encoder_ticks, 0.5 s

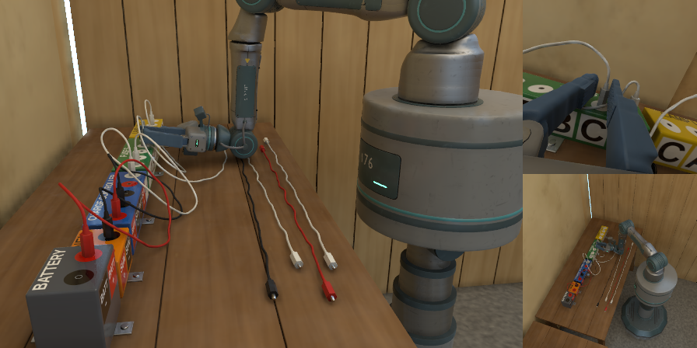R joints 50 78 98 136 96 3, 581 -387 870, 98 -10 16, -10 -100 -1, 20. Torso joints 229. Base. Camera 670 762 1160, -31 -89 -34, -95 33 0
2614,2936,3159,3599,3140,2087,20,229,0,0,2048

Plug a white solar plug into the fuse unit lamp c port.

2728,2823,3276,3390,3013,1997,16,229,0,0,2048
